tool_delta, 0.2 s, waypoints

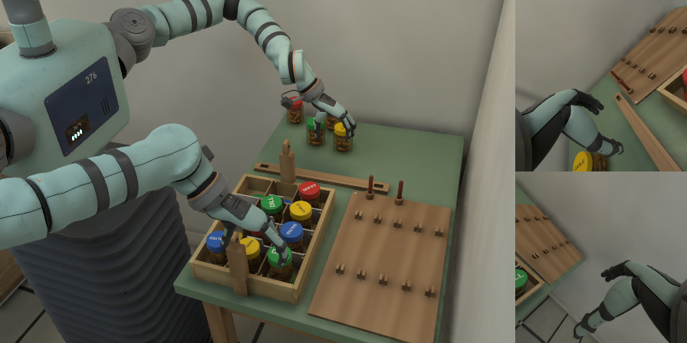R -58 555 505, 0 100 0, 93 1 -37, 81, tips 13 -10 103, 18 89 104, 3 90 105. L 128 673 973, 0 100 -1, -96 0 29, 62, tips 13 -2 105, 18 -76 106, 3 -76 106. Base. Camera 1624, -6 62 78, 100 9 0

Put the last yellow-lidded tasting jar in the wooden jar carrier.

R500500500 L448496500500499491499t500500500i500500500m500500500 B500500500
